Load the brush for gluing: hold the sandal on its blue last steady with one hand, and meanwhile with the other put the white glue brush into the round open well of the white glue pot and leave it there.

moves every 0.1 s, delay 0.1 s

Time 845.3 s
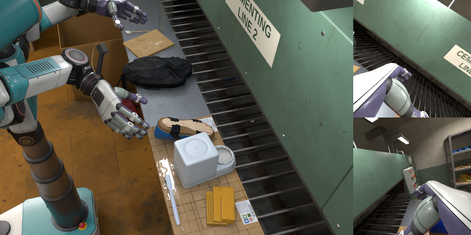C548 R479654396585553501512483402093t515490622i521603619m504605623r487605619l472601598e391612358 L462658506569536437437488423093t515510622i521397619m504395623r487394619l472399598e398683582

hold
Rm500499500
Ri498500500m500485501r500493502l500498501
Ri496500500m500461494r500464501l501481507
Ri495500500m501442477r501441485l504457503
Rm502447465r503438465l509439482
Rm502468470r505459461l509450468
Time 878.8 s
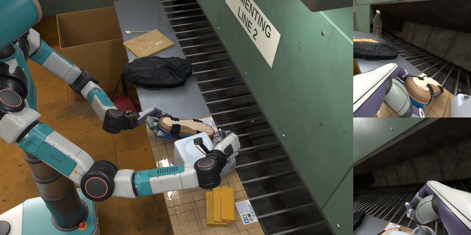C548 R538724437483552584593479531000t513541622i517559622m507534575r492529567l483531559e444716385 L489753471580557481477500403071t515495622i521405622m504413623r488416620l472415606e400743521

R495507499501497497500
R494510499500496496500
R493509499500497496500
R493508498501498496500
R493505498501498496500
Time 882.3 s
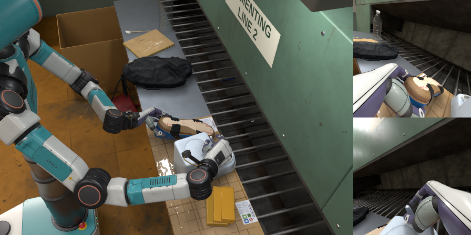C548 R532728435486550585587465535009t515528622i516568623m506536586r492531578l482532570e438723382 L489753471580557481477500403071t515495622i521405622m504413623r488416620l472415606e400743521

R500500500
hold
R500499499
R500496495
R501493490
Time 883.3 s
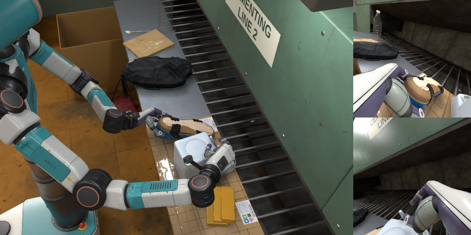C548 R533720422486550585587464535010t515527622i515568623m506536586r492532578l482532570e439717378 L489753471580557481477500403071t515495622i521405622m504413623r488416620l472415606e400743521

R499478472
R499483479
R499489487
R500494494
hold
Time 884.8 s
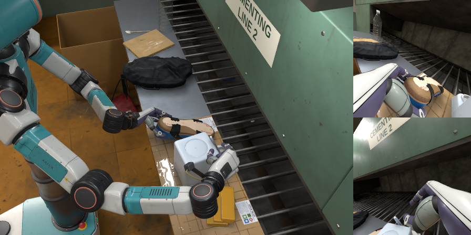C548 R533712413486550585587465535010t515527622i515568623m506536586r492532578l482532570e441712374 L489753471580557481477500403075t515497622i521403621m504412623r488415620l472414605e400743521

Lt500508499i500494498m500491500r500491500l500493497
Lt501510499i500493498m500488500r500487500l501492497
Lt501510500m500487500r500484500l500489495
Lm500491500r500491500
Lt500503500l499493496
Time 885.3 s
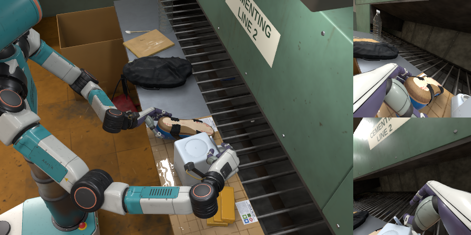C548 R533712413486550585587465535010t515527622i515568623m506536586r492532578l482532570e441712374 L489753471580557481477500403093t515509622i521396619m504397623r487397620l472402600e400743521

Lr500497499
hold
L499499500
Lr500499500
hold
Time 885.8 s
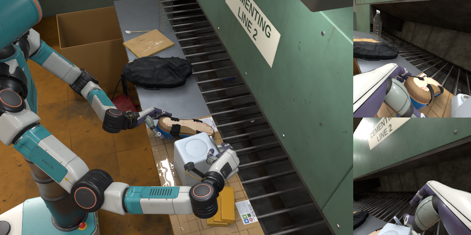C548 R533712413486550585587465535010t515527622i515568623m506536586r492532578l482532570e441712374 L489753471580557481477500403093t515510622i521396619m504395623r487394619l471399598e400743521

L499499500
L497498501
L493495502
L488491503e498500508
L482486505
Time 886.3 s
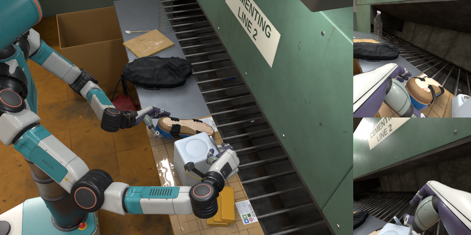C548 R533712412486550585587465535010t515527622i515568623m506536586r492532578l482532570e441712374 L486751472580557481477500403093t515510622i521396619m504395623r487394619l471399598e399743522

L477483506
L471480507
L468477508e494502511
L473481507
L483487504
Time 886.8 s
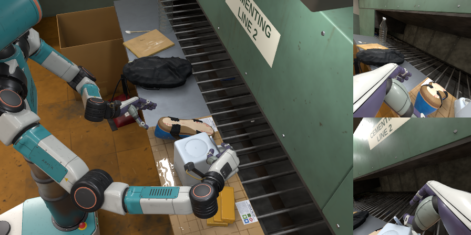C548 R533712413486550585587465535010t515527622i515568623m506536586r492532578l482532570e441712374 L471741475580557481477500403093t515510622i521396619m504395623r487394619l471398598e396744528

L492493502
hold
hold
L500500500
hold
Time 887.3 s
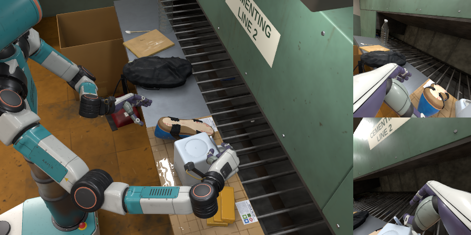C548 R533712413486550585587465535010t515527622i515568623m506536586r492532578l482532570e441712374 L469739476580557481477500403093t515510622i521396619m504395623r487394619l471398598e396745528

hold
hold
hold
hold
hold
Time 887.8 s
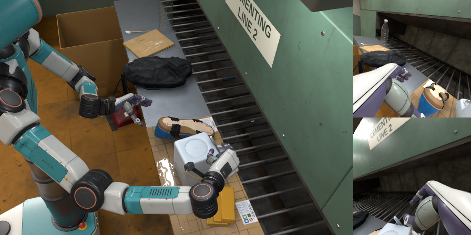C548 R533712413486550585587465535010t515527622i515568623m506536586r492532578l482532570e441712374 L469739476580557481477500403093t515510622i521396619m504395623r487394619l471398598e396745528

hold
hold
hold
hold
hold
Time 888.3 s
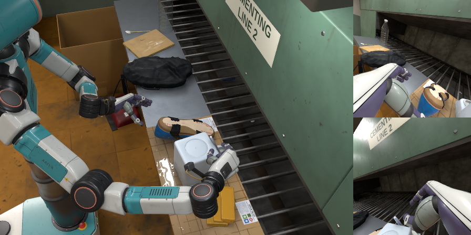C548 R533712413486550585587465535010t515527622i515568623m506536586r492532578l482532570e441712374 L469739476580557481477500403093t515510622i521396619m504395623r487394619l471398598e396745528

hold
hold
hold
hold
hold
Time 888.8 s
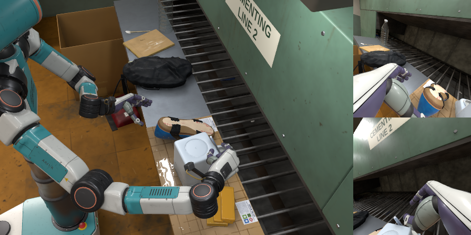C548 R533712413486550585587465535010t515527622i515568623m506536586r492532578l482532570e441712374 L469739476580557481477500403093t515510622i521396619m504395623r487394619l471398598e396745528

done
